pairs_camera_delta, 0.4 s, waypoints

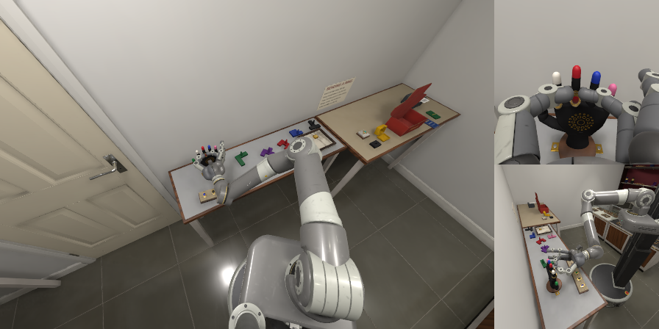R -227 -59 954, -46 -73 51, 89 -38 25, 6, tips 0 -16 158, 30 104 172, 0 13 160, -30 105 171. Camera 952, 0 -58 -82

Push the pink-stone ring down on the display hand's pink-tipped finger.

position x=+37 y=+29 z=-34 rotation rx=-9.9 ry=+3.4 rz=-1.8 grip=+12 thumb thumb_x=+0 thumb_y=-5 thumb_z=+0 index index_x=+0 index_y=+17 index_z=-11 middle middle_x=+0 middle_y=+6 middle_z=+0 ring ring_x=+0 ring_y=+16 ring_z=-10
